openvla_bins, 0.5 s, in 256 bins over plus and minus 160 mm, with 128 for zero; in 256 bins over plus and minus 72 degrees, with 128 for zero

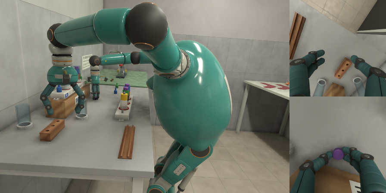R -333 0 1236, -7 96 27, 42 28 -86, 23, tips 0 -21 146, 12 18 147, -12 20 147. L -269 43 619, -7 96 27, -89 6 -45, 66, tips 0 42 146, 12 -41 147, -12 -41 146. Base. Camera 386, 7 -96 -28

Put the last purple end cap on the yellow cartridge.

133 116 120 129 127 128 10 128 145 121 128 116 123 128 120 124 128 128 128 128 128 128 135 128 128 128 128 128 128 128 128 128 128 128 128
